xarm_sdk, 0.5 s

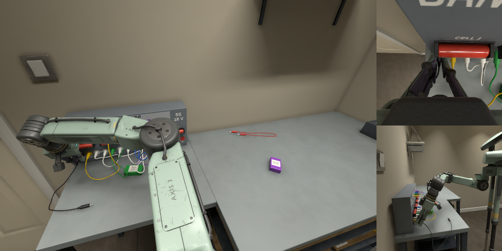R 584 595 56, 41 25 -88, 53 -85 0, 11. Base. Camera 242 24 519, 82 23 -53, 27 -96 0
arm.set_servo_cartesian([584.1, 595.0, 55.6, 179.9, -28.7, 32.1])
arm.set_gripper_position(79)
base.move(0.0, 0.0, 0.0)

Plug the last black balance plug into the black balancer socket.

arm.set_servo_cartesian([552.5, 572.4, 90.9, 180.0, -26.9, 25.2])
arm.set_gripper_position(156)
base.move(-0.1, -0.1, 0.0)
